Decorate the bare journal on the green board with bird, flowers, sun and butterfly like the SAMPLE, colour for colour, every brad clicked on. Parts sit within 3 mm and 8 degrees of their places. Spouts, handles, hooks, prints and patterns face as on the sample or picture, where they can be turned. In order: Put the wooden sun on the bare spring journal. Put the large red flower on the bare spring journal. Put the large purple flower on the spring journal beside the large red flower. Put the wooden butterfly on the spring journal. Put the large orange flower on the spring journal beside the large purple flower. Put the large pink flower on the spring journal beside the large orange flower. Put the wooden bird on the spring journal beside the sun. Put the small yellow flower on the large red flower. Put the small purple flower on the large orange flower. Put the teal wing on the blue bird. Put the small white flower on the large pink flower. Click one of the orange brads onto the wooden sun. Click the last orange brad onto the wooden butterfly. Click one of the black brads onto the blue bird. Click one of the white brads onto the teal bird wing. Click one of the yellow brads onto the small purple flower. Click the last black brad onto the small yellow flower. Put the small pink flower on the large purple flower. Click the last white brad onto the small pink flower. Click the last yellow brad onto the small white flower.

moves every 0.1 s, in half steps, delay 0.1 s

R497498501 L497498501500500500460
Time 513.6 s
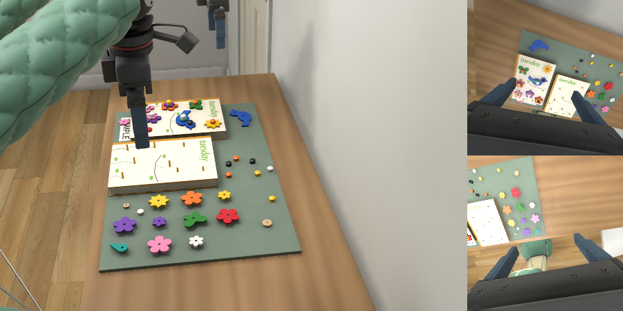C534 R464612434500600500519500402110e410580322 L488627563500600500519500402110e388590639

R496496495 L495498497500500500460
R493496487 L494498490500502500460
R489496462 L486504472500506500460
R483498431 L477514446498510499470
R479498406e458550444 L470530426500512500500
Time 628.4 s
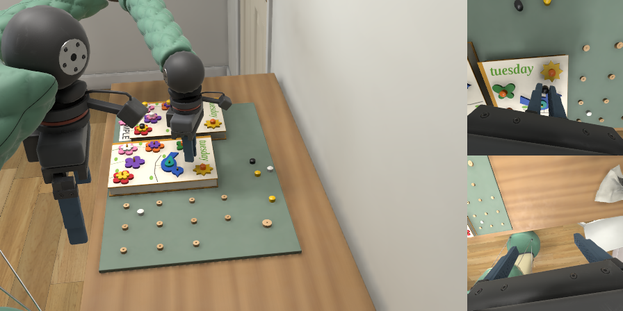C534 R452612382500600500519500402110e383613294 L472679508501600500481500402013e415607620

L468508484499508502500
L483510493
hold
hold
hold
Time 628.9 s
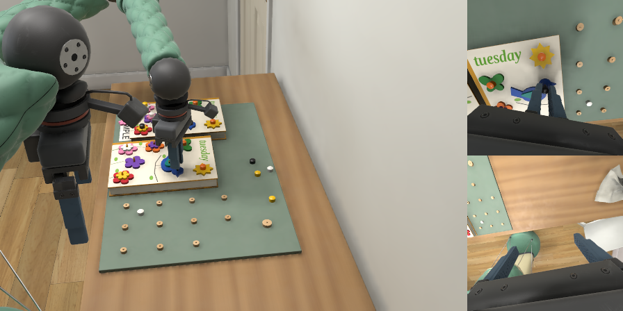C534 R453612382500600500519500402110e383613294 L466681505500600500476500403013e416607620

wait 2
L499498502
L499500502
L499502502501500498500
L499504502
L497506501
L496508503
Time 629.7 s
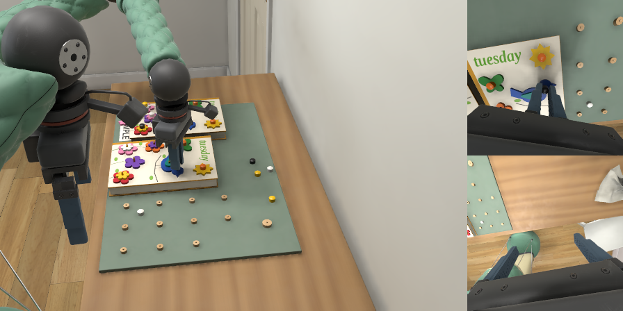C534 R453612382500600500519500402110e383613294 L466682505500600500476500403013e416607619

L496508503
hold
hold
hold
L497506501
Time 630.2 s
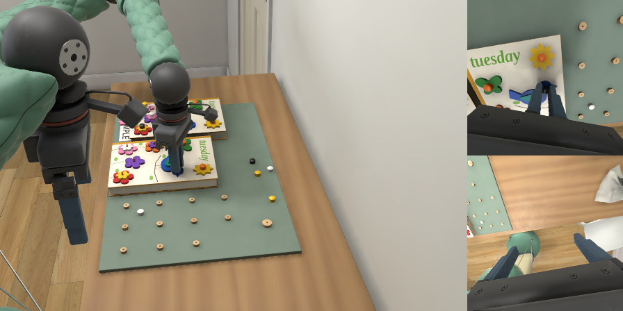C534 R453612382500600500519500402110e383613294 L466683505500600500476500403013e416608620

L499512502
L499516502
L499520502
hold
L499520502
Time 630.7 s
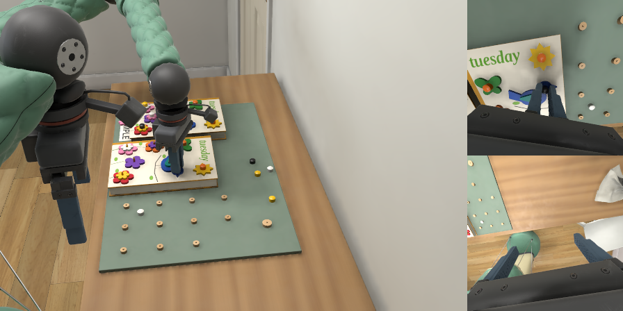C534 R452612382500600500519500402110e383613294 L466684505501600500476500403013e417608619

hold
hold
L496512503
L496504503
L497500501
L497496501
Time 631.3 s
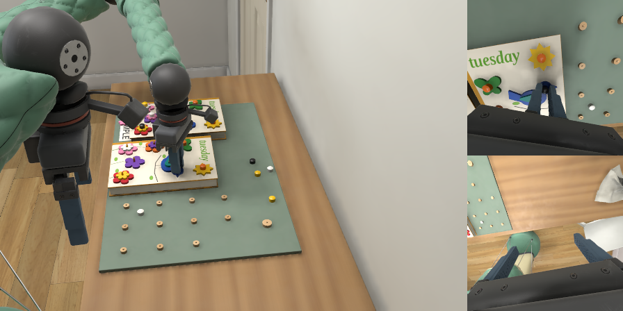C534 R453612382500600500519500402110e383613294 L466684505500600500476500403013e417609620

L497494501
hold
hold
L497494501500500500510
L497494501500500500508
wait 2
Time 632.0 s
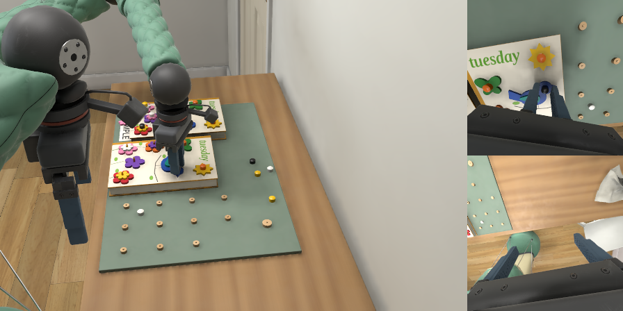C534 R453612382500600500519500402110e383613294 L466684505500600500476500403023e417608619

L499494502
L499482502
L491476491498500499505
L481478473498498499500e512484479
L468486450500496500500
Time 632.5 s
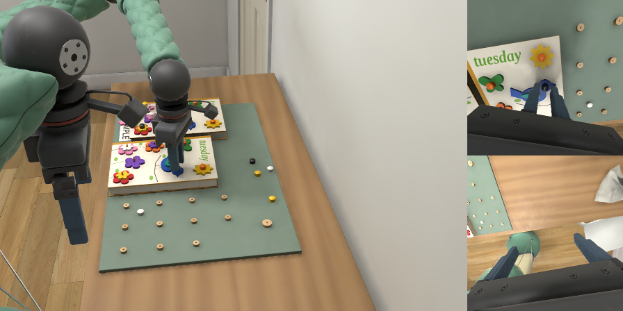C534 R453612382500600500519500402110e383613294 L466681505500600500476500403021e416607619

L456492427500494500500
L447500411500492500500
L442504406500492500500
L449516419500494500500e543498430
L458532436500494500500
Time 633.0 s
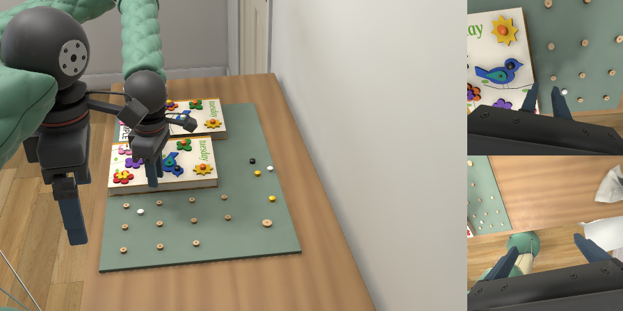C534 R453612382500600500519500402110e383613294 L455680486500600500482500402026e424603606

L470536456
L482528474
L492512489
hold
hold
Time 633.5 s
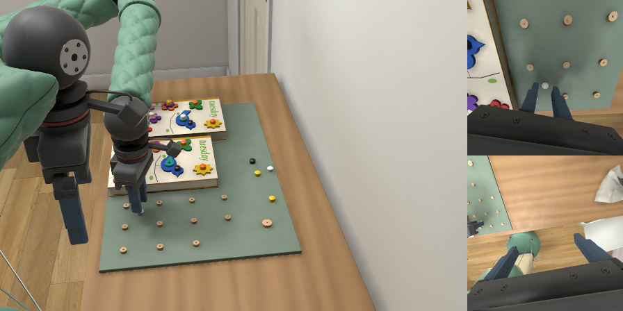C534 R453612382500600500519500402110e383613294 L448687475500600501484501401026e430605597

hold
hold
hold
L499506502
L498516503
L498520503
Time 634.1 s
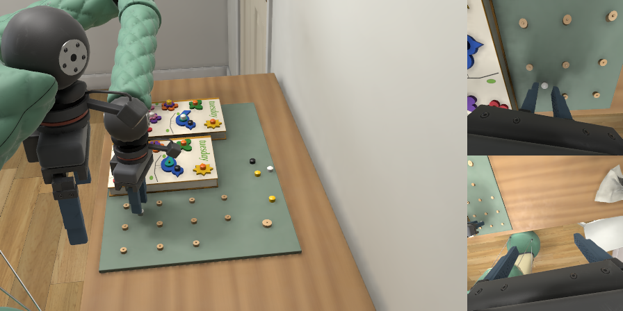C534 R453612382500600500519500402110e383613294 L448688475500600500484500401026e430605597

L499516502498498499500
L499508502
L499504502500500500500
hold
L497498501
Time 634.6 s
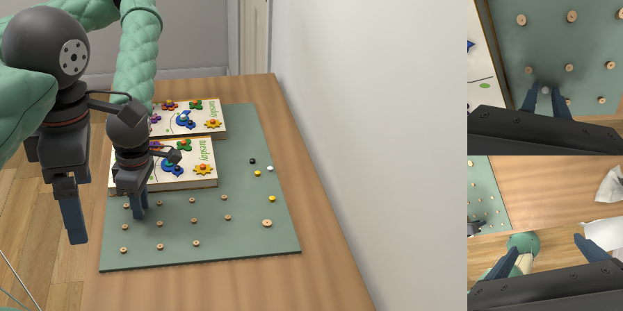C534 R453612382500600500519500402110e383613294 L449692475500600500485500401026e431608597

hold
L497496501500500500474
hold
L499498502
hold
